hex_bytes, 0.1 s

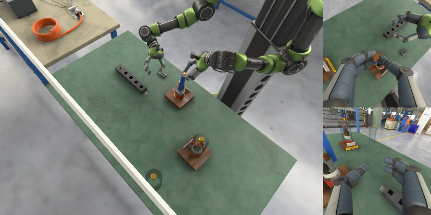R -21 859 734, -9 27 -96, -97 -23 2, 31, tips 0 -25 145, 12 23 147, -12 24 147. L 136 777 655, -64 77 1, 2 0 100, 4, tips 0 10 144, 12 -10 146, -12 -13 146. Base. Camera 1039, 2 86 51, 100 -3 0

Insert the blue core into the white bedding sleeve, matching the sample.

8047F97FF800800800C08800800800800800800800800800800800800800800800FFF800800800800800800800800800800800800
